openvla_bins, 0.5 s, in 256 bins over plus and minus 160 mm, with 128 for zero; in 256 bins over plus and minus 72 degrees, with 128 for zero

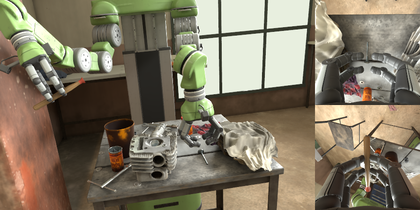R -277 -29 650, 51 86 2, -20 10 97, 7, tips 18 -12 146, 18 11 146, -18 11 146, -18 -12 145. L 136 119 737, 19 93 32, -98 21 -4, 15, tips 18 16 130, 18 -16 130, -18 -16 130, -18 15 131. Base. Camera 398, -9 -95 -29

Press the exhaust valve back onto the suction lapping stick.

128 128 128 128 128 128 0 128 128 128 128 128 128 128 128 128 128 128 128 130 146 136 126 128 129 30 128 128 128 128 128 128 128 128 128 128 128 128 128 128 128
